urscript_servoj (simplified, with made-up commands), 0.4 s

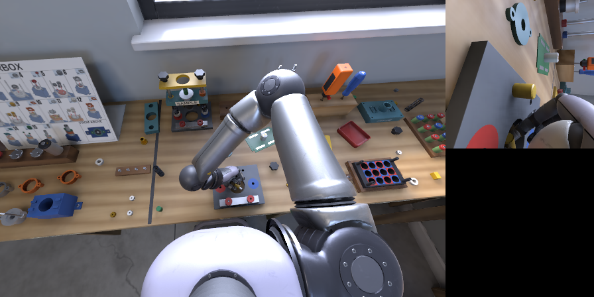R joints 99 1 48 119 91 96 -33, 272 -72 12, -39 -41 -83, 73 -69 0, 4, tips 12 27 105, 13 51 106, 5 37 63, -8 34 55. Torso joints 813. Base. Head -6 63. Camera 114 -7 615, 45 -5 -89, -10 -99 0
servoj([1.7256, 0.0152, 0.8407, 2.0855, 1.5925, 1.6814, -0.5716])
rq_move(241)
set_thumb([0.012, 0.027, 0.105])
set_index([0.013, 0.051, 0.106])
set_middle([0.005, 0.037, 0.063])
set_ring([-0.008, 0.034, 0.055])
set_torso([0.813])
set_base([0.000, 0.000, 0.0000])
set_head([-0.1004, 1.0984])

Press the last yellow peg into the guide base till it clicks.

servoj([1.7229, 0.0152, 0.8394, 2.0855, 1.5910, 1.6781, -0.5710])
rq_move(255)
set_thumb([0.013, 0.035, 0.102])
set_index([0.015, 0.041, 0.103])
set_middle([0.005, 0.037, 0.058])
set_ring([-0.008, 0.034, 0.052])
set_head([-0.0988, 1.0956])
